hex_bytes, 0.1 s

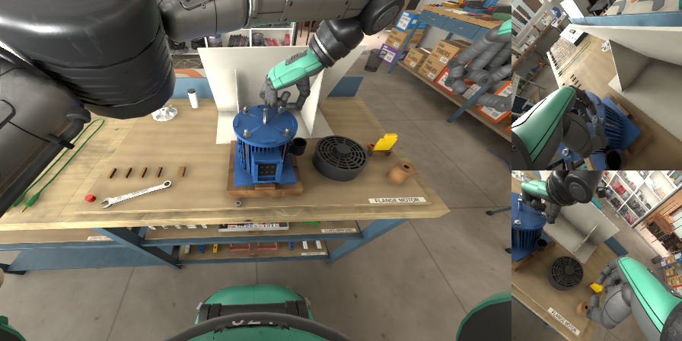R 320 135 244, -1 100 0, -21 0 98, 11, tips 17 29 106, 17 66 108, 6 43 74, -10 41 66, -21 39 60. L 63 230 370, 0 100 1, 98 0 -21, 8, tips 17 -30 106, 18 -64 107, 6 -43 73, -10 -40 65, -21 -40 59. Base. Head -2 43. Camera 411, 0 78 63, 100 -1 0

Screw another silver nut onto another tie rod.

800800800800800800E3380080080080080080080080080080080080080080080080D7F58027FC7FE7CBF797FE7E28007FD811801800800800800800800800800800800800800800800
